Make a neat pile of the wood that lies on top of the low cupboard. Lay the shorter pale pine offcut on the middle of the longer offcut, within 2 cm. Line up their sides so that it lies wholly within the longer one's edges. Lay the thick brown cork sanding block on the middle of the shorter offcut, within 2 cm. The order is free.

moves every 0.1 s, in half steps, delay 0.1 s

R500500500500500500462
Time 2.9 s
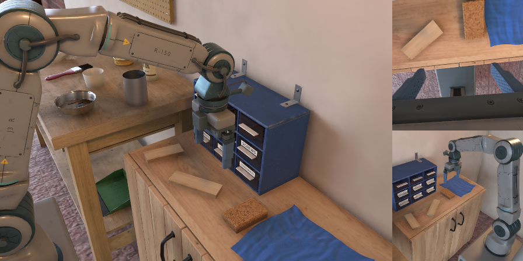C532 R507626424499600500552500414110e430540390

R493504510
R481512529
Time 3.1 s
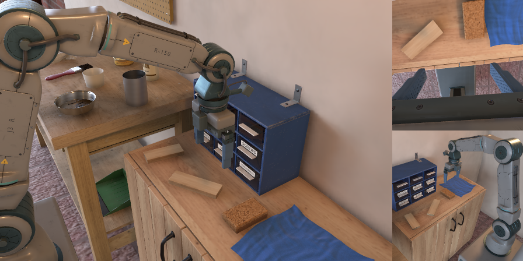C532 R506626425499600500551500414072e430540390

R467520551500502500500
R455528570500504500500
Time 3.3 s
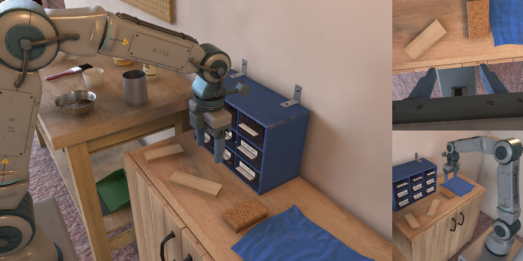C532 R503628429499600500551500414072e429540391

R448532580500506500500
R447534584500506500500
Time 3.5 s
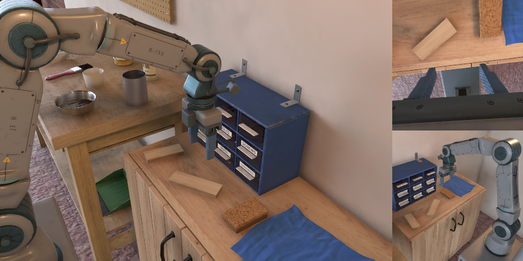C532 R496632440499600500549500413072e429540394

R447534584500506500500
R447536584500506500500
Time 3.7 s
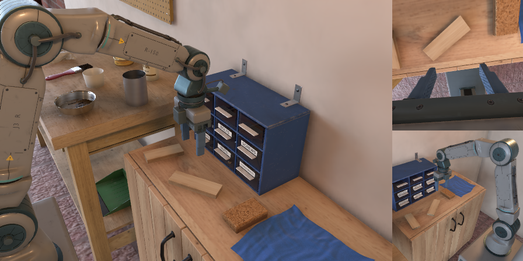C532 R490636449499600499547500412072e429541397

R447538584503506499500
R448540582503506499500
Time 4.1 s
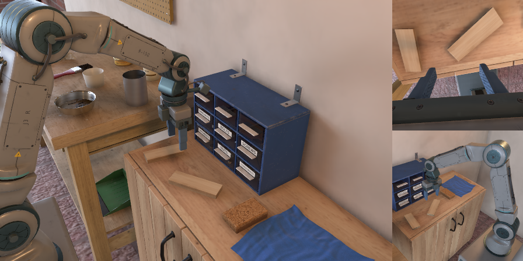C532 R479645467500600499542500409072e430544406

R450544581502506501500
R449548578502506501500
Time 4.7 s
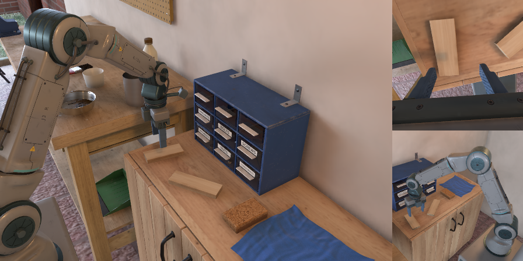C532 R464661489500600500538500407072e431552423

R485524524
R494510508
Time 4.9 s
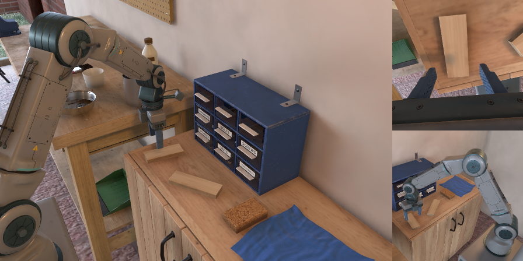C532 R463663491500600500537500407072e431554426

hold
hold
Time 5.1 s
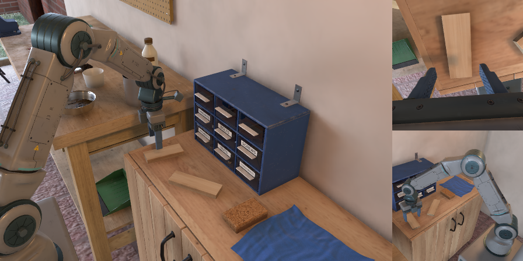C532 R463663491500600500537500407072e431554426

R502502501
R504518500
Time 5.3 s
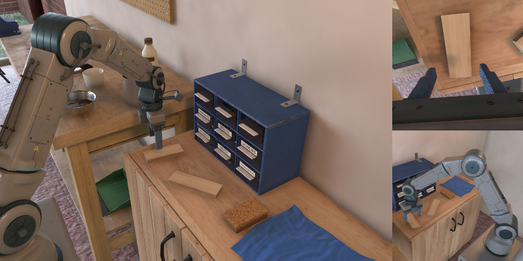C532 R463663491500600500537500407072e431554426

R509538499
R510552498
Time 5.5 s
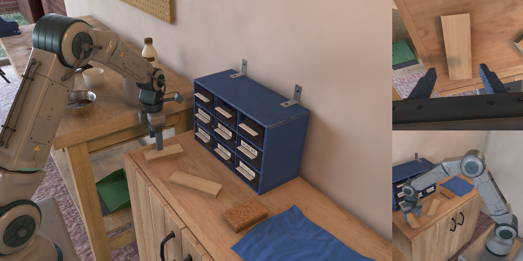C532 R464667491500600500537500407072e432556427

R507556499
R503546499
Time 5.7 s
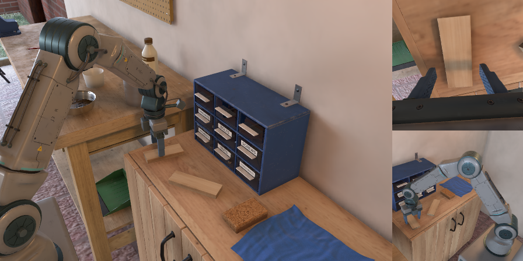C532 R464674491500600500537500407072e434558430

R501532498
R501516498
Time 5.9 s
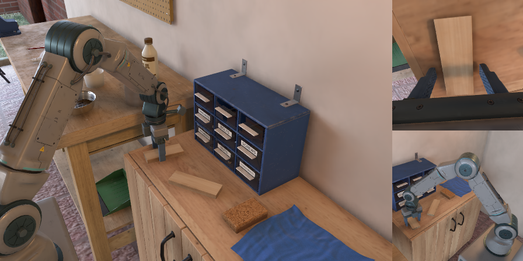C532 R464677491500600500537500407072e435560431

hold
R500500500
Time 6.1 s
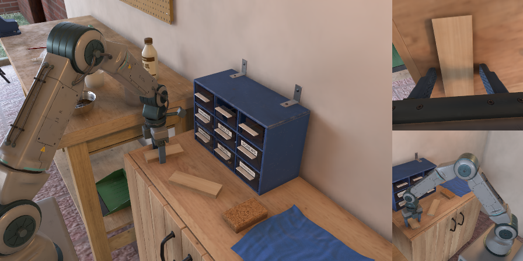C532 R464677491500600500537500407072e435560432

R500500500500498500460
R500500500500498500460
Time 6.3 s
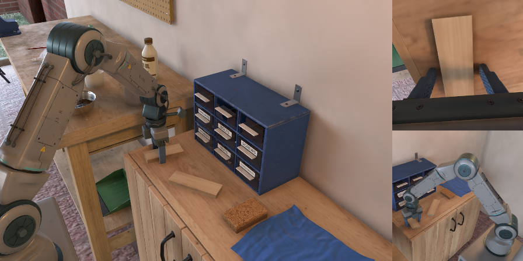C532 R464678491500600500538500407057e435560432

R500500500500500500460
R498500499500500500460
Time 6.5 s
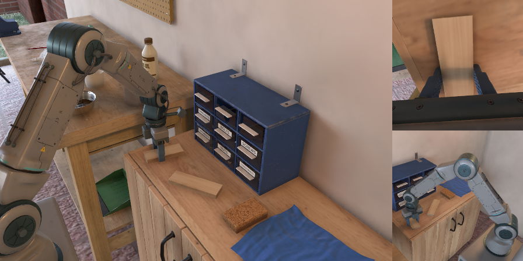C532 R464678491500600500538500407049e435560432

R500500500500500500490
R500500500500500500490
R500500500500500500490
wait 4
R500478500
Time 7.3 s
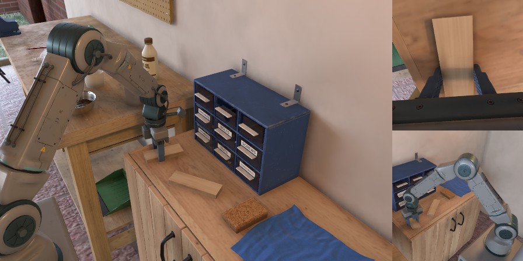C532 R464677491500600500538500407049e435560432

R502454496500502500500
R512440483500512500500
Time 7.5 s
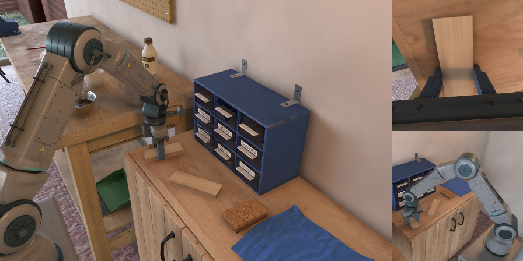C532 R464673491500600500537500407049e434558430

R526444465500522500500
R536466450500534500500
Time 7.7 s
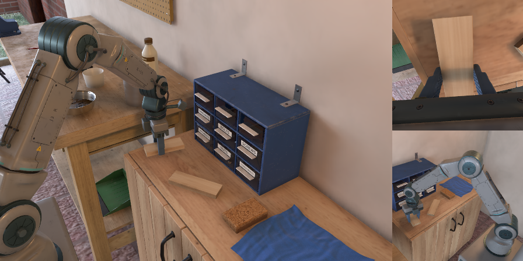C532 R468666486500600500527500404049e433555426

R543488440500542500500
R547502435500546500500
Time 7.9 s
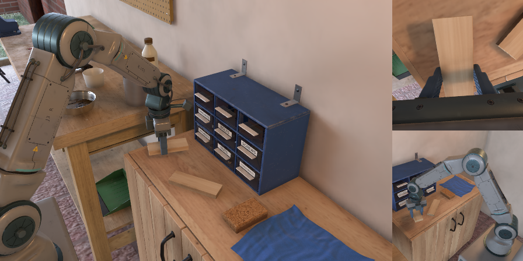C532 R472665481500600500515500401049e433553423

R547506435500548500500
R547504435500548500500
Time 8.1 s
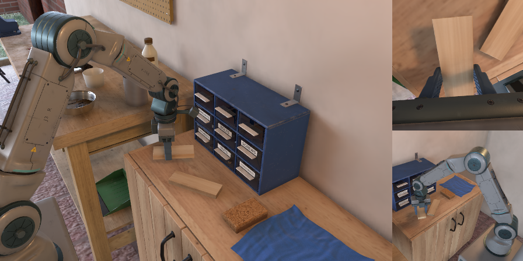C532 R477666474500600500497500400049e434552420

R547504435500546500500
R547504435500546500500
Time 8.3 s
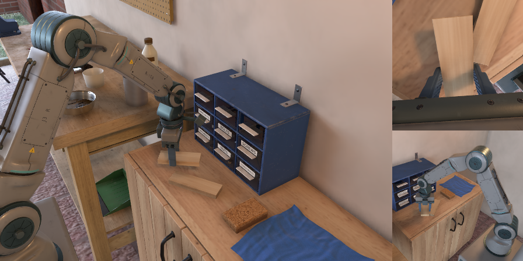C532 R482666467500600500480500402049e435551418

R545504436498544499500
R538504447498532499500
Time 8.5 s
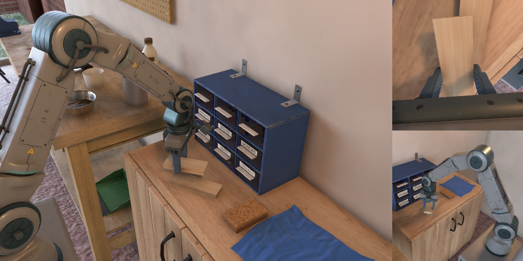C532 R487667461500600500463500407049e436551416

R530502461500518500500
R516502478
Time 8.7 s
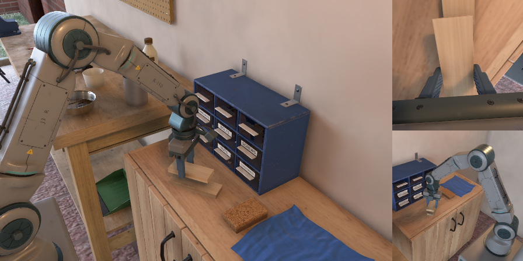C532 R490667456500600500456500410049e437551415

R506500492500502500500
hold
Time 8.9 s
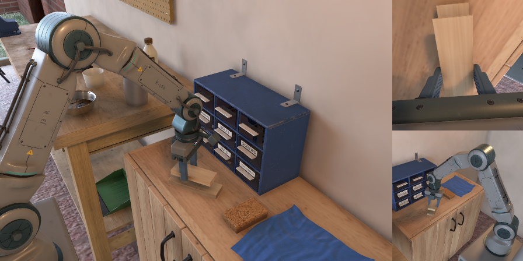C532 R491667455500600500455500410049e438551415

hold
R503512499
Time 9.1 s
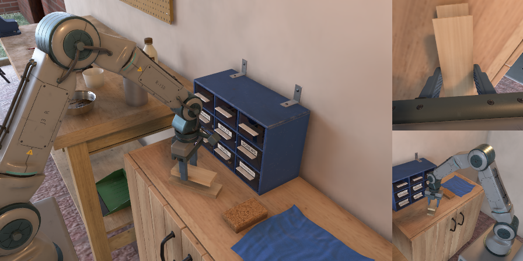C532 R491667455500600500456500410049e437551415

R507524499
R507526499500498500500
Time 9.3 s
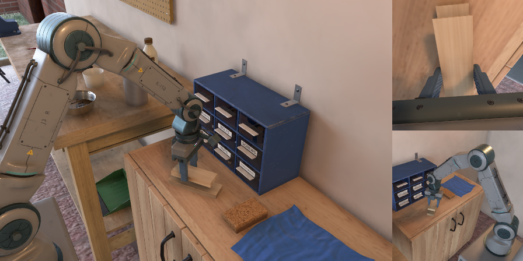C532 R492671455500600500456500410049e439552416

R503518499
R500512500
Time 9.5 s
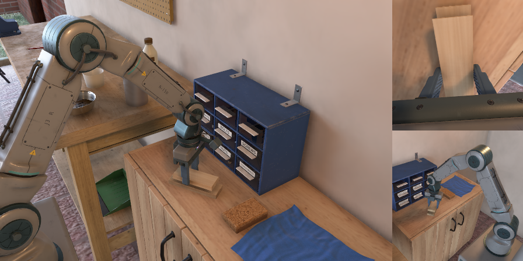C532 R492672455500600500456500410049e440553417

R500512500
hold
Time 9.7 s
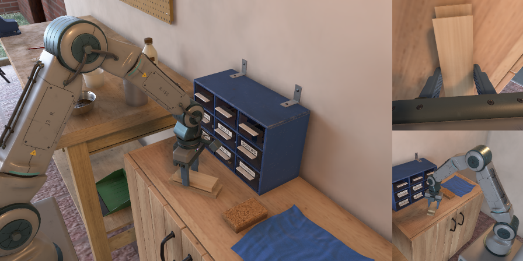C532 R492673455500600500456500410049e441553417

hold
hold
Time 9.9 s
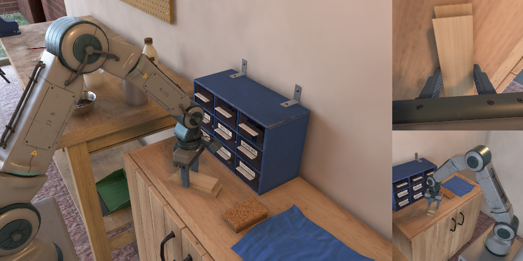C532 R492674455500600500456500410049e441553417

R500498500
R500496500
hold
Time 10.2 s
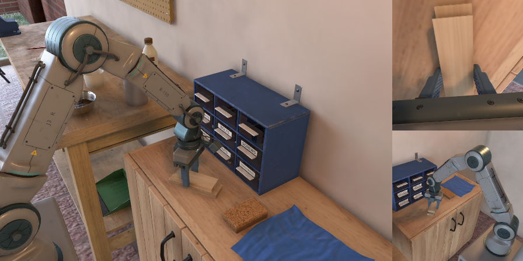C532 R492673455500600500456500410049e440553417

R499498497
R499502497
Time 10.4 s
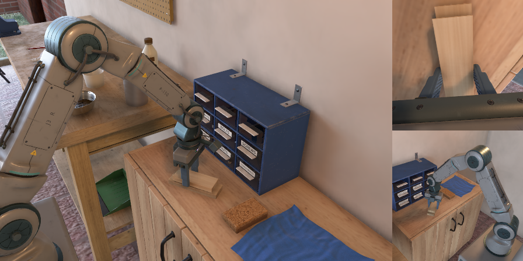C532 R492673455500600500456500410049e440553417

R500504500
hold
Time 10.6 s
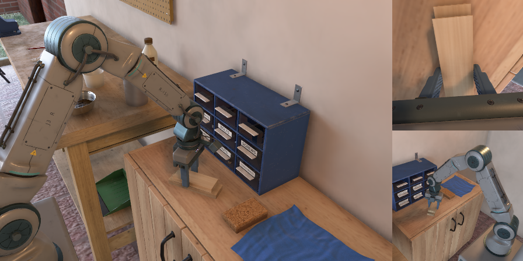C532 R492674455500600500456500410049e441553417

hold
hold
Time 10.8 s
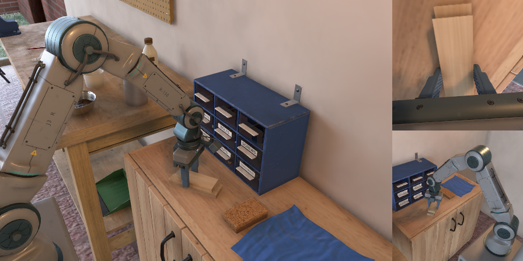C532 R492674455500600500456500410049e441553417

R501502498500502500519
hold
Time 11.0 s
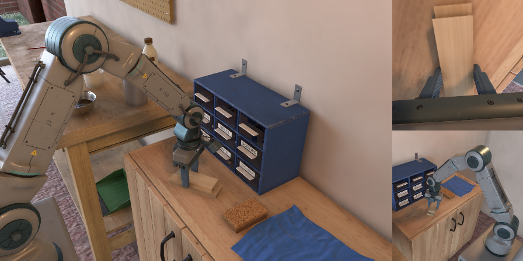C532 R492674455500600500456500410064e441553417

R500500500500500500500
hold
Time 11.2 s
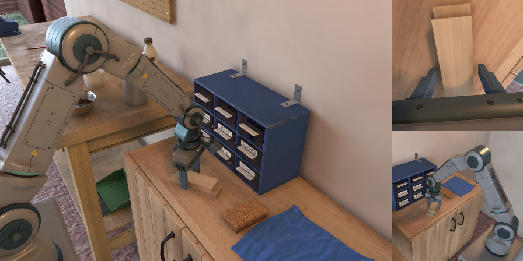C532 R492674455500600500456500410068e441554417

R500496500
R500478500
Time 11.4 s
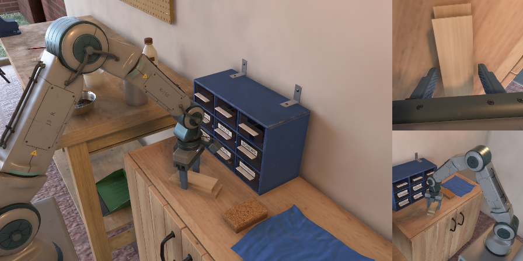C532 R492674455500600500456500410068e441553417

R501456498500498500500
R506436492500488500500
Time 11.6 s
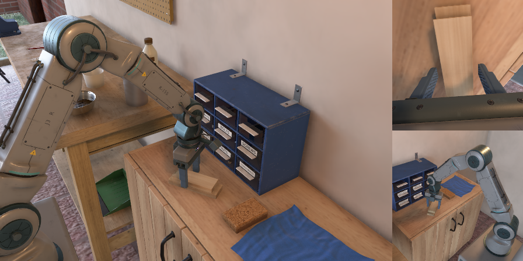C532 R492667454500600500457500409068e439552415

R514432482500476500520
R530452465500464500500
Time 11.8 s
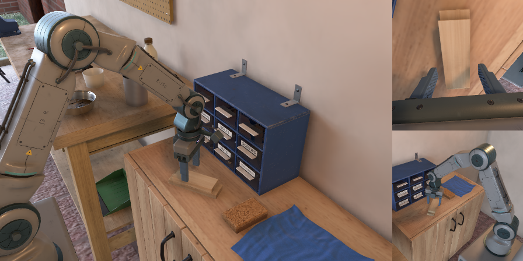C532 R493662453500600500464500407073e437549412

R544478449500456500500
R551498441500454500500
